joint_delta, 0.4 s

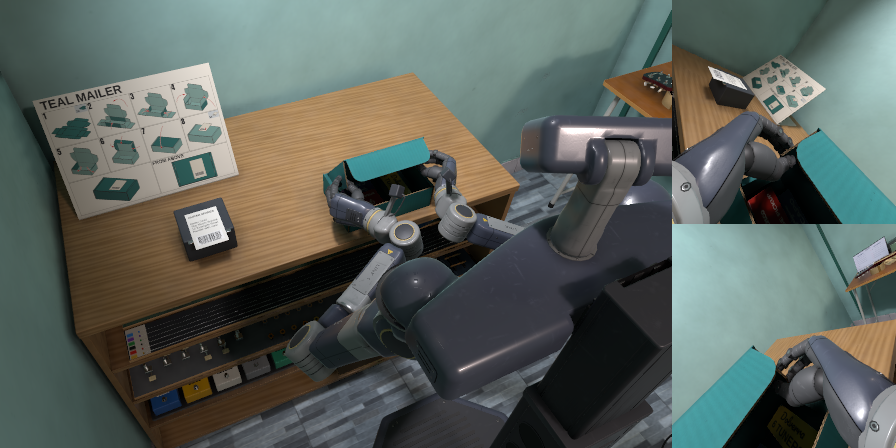R joints 35 31 -84 106 -48 -80 149, 564 -109 947, 93 30 -22, 33 -94 11, 4, tips 16 37 124, 25 59 126, 2 53 124, -10 43 56, -22 42 51. L joints 34 36 -88 106 -45 -86 153, 562 109 949, 93 -29 -21, -31 -94 -10, 0, tips 17 -38 124, 26 -51 125, 9 -51 125, -10 -43 56, -22 -41 51. Torso joints 501. Base. Camera -267 511 1839, 60 -28 -75, -41 -91 1

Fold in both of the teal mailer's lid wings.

R500501499499506504495539t500483500i499521498m504526501r500497507l501498507 L498501499499507504494500t499476490i494512494m497510494r500500500l501501501 B500500500
